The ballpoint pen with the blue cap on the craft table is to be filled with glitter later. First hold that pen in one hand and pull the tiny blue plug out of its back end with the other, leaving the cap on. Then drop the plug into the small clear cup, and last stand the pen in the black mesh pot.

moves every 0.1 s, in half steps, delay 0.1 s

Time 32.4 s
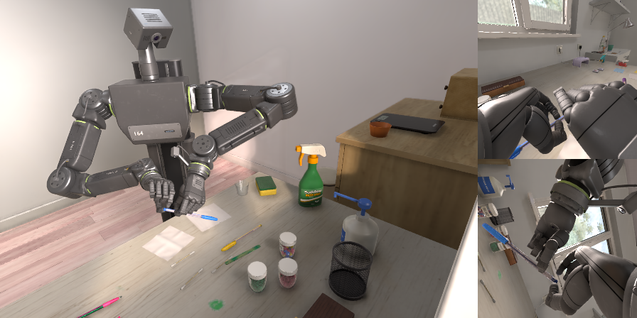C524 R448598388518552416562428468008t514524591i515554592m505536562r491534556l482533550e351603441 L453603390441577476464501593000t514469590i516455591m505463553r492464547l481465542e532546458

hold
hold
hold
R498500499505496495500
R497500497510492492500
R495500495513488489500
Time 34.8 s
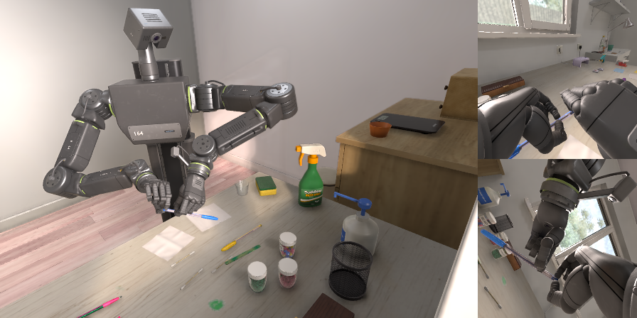C524 R447598387527557422558426467000t515531590i517545592m505536562r491534555l482533549e347602441 L453603390441577476464501593000t514469590i516455591m505463553r492464547l481465542e532546458

Rm500500497l501500498
Rt504522485i505479482m500500497r500500498l501501498
Rr500500498
Rm500500497r500500498l500500498
Rr500500498l500500498 Lt502489495i503512491
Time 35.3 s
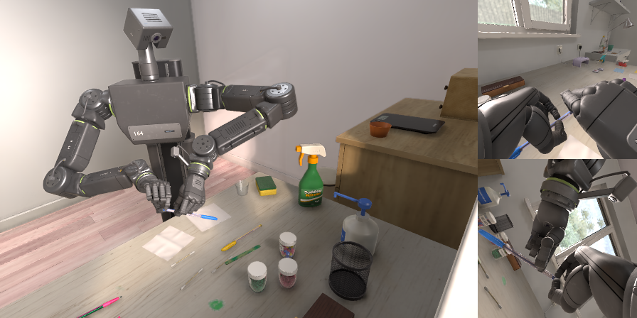C524 R447598387527557422558426467000t515532590i516545592m505536557r492534551l483534546e347602441 L453603390441577476464501593000t515469590i516455591m505463553r492464547l481465542e532546458

hold
Rm500500498r500500498l500500498
R498496501
R496496501
R492494500m500501499r500501499l500501499
R490494497
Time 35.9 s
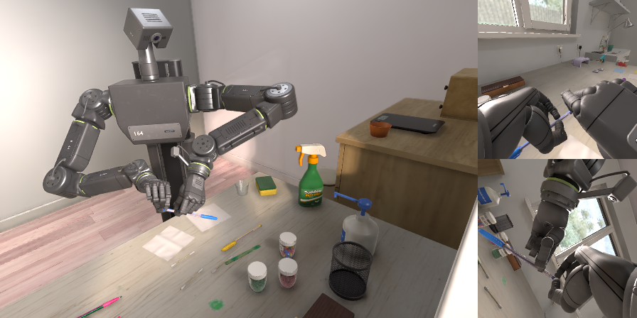C524 R447598387527557422559426467000t515532590i516545592m506537554r492534549l482534543e347602441 L453603390441577476464501593000t515469590i516455591m505463553r492464547l481465542e532546458

R490492497
R490492497
R490492499r500501499l500501500
R490494499
R490494499
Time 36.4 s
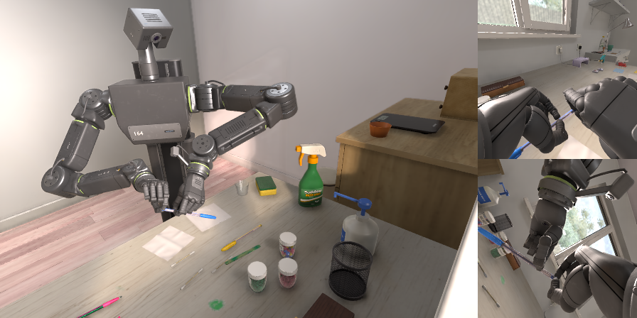C524 R446597387527557422559426467000t516532590i516544592m506537553r492535548l482535543e346601441 L452603390441577476464501593000t516469591i516455591m505463553r492464547l481465542e532546458

R490492497
R488492497e490488491
R488490497e490488491
R488490499
R486490498 Lt498489494
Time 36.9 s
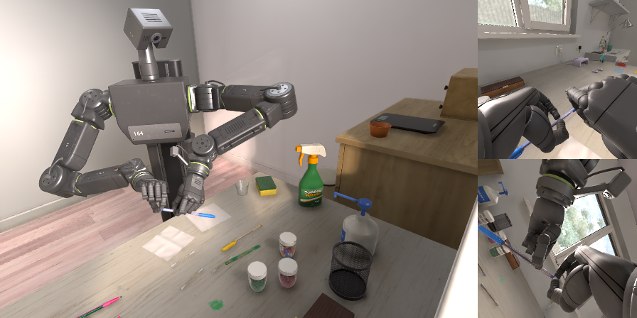C524 R445597386527557422559426467000t516532590i516544592m506537553r492536547l482535543e345600440 L452602390441577476464501593000t518469591i516456591m505463553r492464547l481465542e532546458

R486490498
R486492496
R488492497
hold
hold
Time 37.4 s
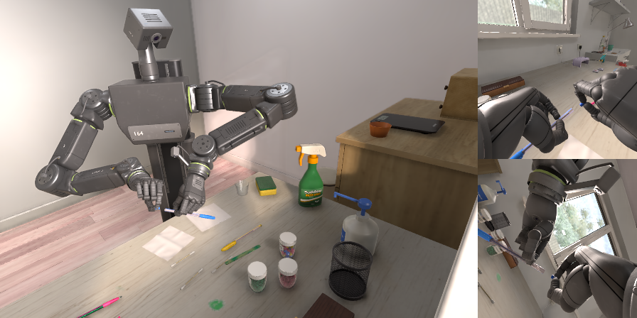C524 R442595385527557422559426467000t516532590i516544592m506537553r492536547l482535543e342599439 L453603390441577476464501593000t516469590i516455591m505463553r492464547l481465542e532546458

hold
hold
R486494498494498498500
R470490496488494497500
R449490505476488496500
R439494519469482494500
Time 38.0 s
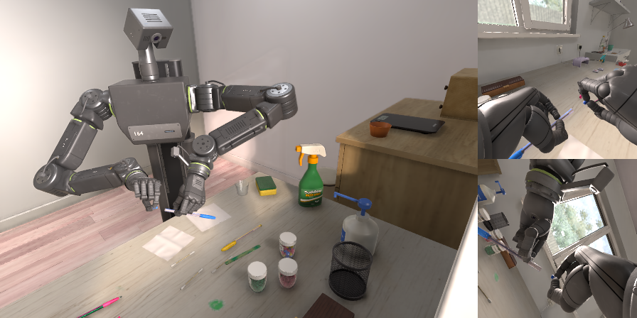C524 R441594385528555421559425469000t516532590i516544592m506537553r492536547l482535543e340599440 L453603390441577476464501593000t516469590i516455591m505463553r492464547l481465542e532546458

R449508545465476493500
R470520567463470492500e450540582
R499530584467466493500e475548582
R524534591470462496500
R542536594475458500500
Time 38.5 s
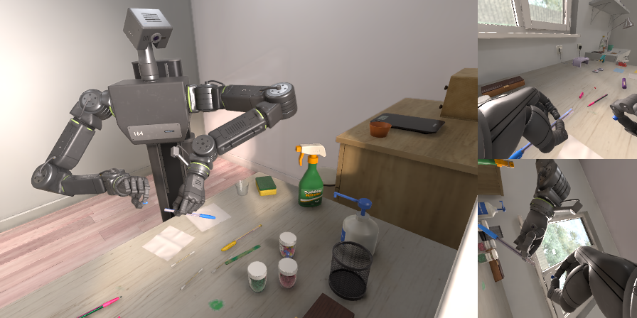C524 R434596395546532417557418500000t516532590i516544592m506537553r492536547l482535543e329606456 L452603391441577476464501593000t516469590i516455591m505463553r492464547l481465542e532546458

R554536593478456505500
R563536591483454508500
R570532590486454513500 Lt498489494
R574528589490454516500t502521485i506479481
R576526588491454518500
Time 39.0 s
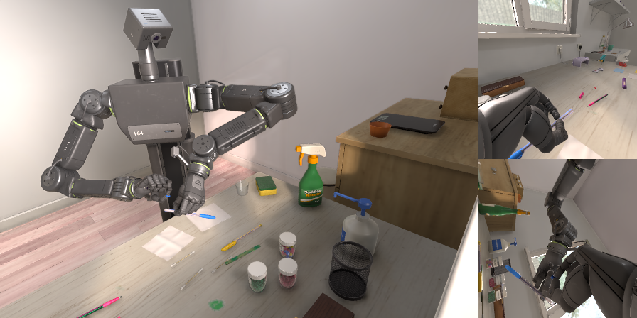C524 R446602413568524431556422528000t516532590i516544592m506537553r492536547l482535543e331607455 L453603390441577476464501593000t515469590i516455592m505463553r492464547l481465542e532546458

R581522587492456523500
R583522586493456525500
R585520586493458527500
R587518587492460529500
R589516587494462531500e590524496
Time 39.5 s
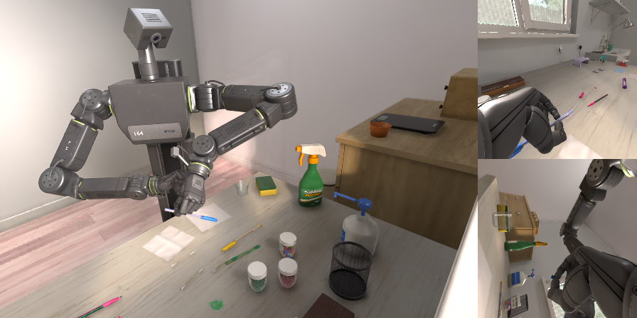C524 R462607429580532450557432547000t516532590i516544592m506537553r492536547l482535543e339604447 L453603390441577476464501593000t514469590i516455592m505463553r492464547l481465542e532546458

R593514588493462533500e600528505
R595510589493464535500e611522504
R597510587491466535500e618510498
R597510587490468537500e626496493
R597510587489470536500e629480488
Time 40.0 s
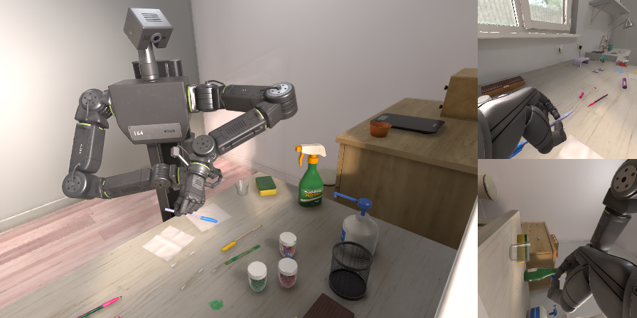C524 R483612448581551470556450566000t516532590i516544592m506537553r492536547l482535543e364609446 L453603390441577476464501593000t514469590i516455592m505463553r492464547l481465542e532546458

R585516578490474532500e616462476
R570526566491478529500e598456474
R543534542e563468481
R521536522497492510500e531484493
R504526509
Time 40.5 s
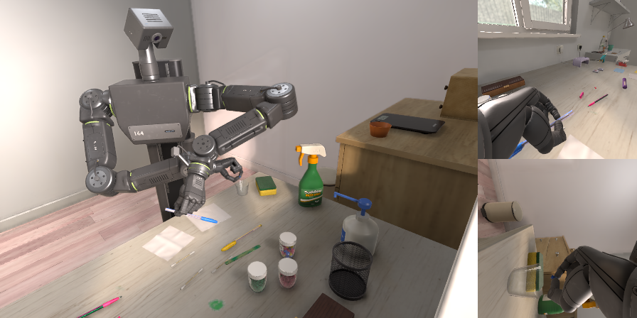C524 R498617461573565479553465577000t516532590i516544592m506537553r492536547l482535543e382603443 L453603390441577476464501593000t514469590i516455592m505463553r492464547l481465542e532546458

R499514504
hold
hold
hold
hold
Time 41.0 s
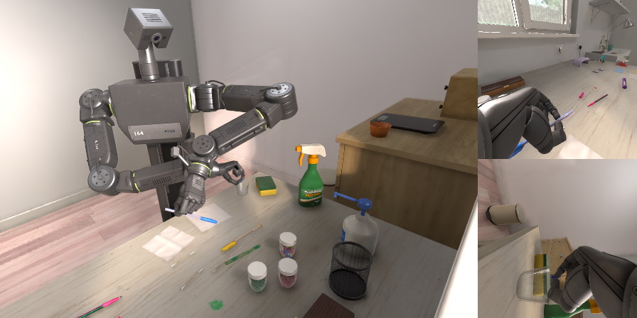C524 R498620462573565480553465578000t516532590i516544592m506537553r492536547l482535543e382603443 L453603390441577476464501593000t513469590i516455592m505463553r492464547l481465542e532546458

R499498504487500509500
R499498504475500516500
R501496504465500522500 Lt502490495i503512490
R499496504463500521500
R499496502473500518500
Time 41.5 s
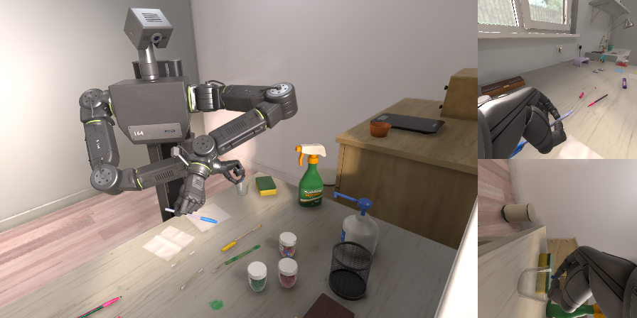C524 R499620462567568471555480581000t516532590i516544592m506537553r492536547l482535543e384603443 L453603390441577476464501593000t514469590i516455592m505463553r492464547l481465542e532546458

hold
hold
R498498501
hold
hold
Rt500511493i503487491
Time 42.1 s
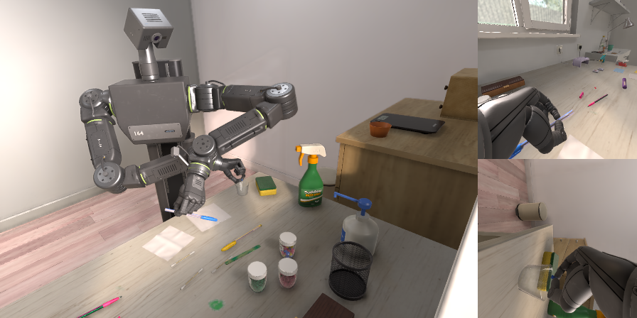C524 R498620462563569465556491583000t516532590i516544592m506537553r492536547l482535543e388601443 L453603390441577476464501593000t514469590i516455592m505463553r492464547l481465542e532546458

Rt501500500i500499500
Rt500499500i500501500
Rt501499500i500502500
Rt500498499i500502499
Rt500497500i499503500
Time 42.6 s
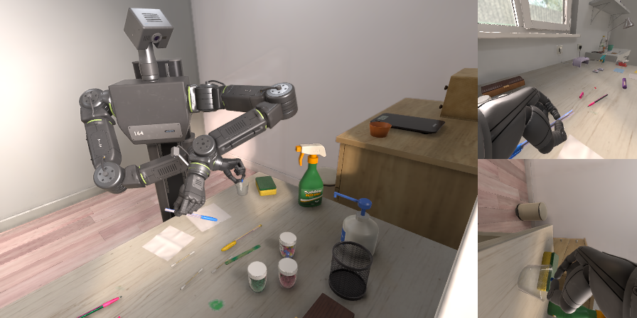C524 R498620462563570465556491583000t516530590i516546592m506537553r492536547l482535543e388601443 L453603390441577476464501593000t514469590i516455592m505463553r492464547l481465542e532546458

Rt500494500i499508500m500499503r500500502l500498502
Rt499497500m500500505r500499503l500499502
Rt499498500m500500505r500498504l501498505
Rm500500505r500499505l500500503
Rm500500504l500500502
